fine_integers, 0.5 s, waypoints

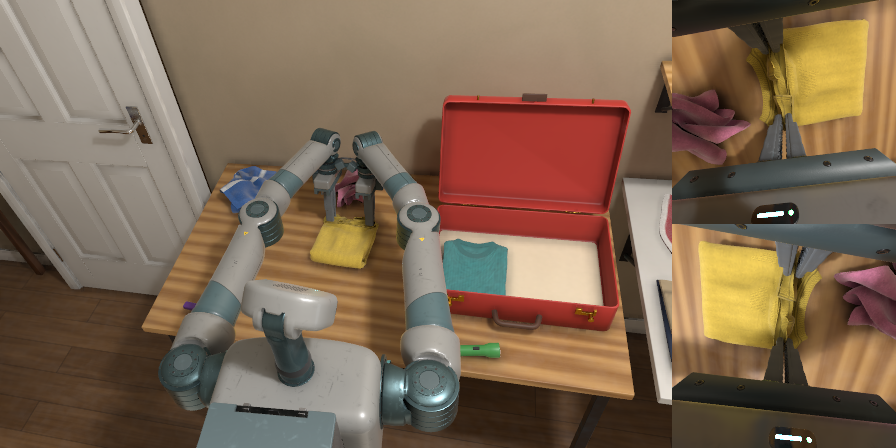R 758 -40 796, -18 3 -98, 97 -14 -18, 4. L 773 83 796, -18 3 -98, -97 14 18, 7. Base. Camera -439 -251 2050, 67 18 -72, 14 -98 -11
75825,-4017,79642,-22651,-19596,1816,410,77341,8340,79635,19708,-22809,-2151,684,0,0,0

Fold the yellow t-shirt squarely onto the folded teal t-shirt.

74886,-4312,79542,-22642,-19589,1830,138,76450,8049,79540,19706,-22808,-2148,741,0,0,0
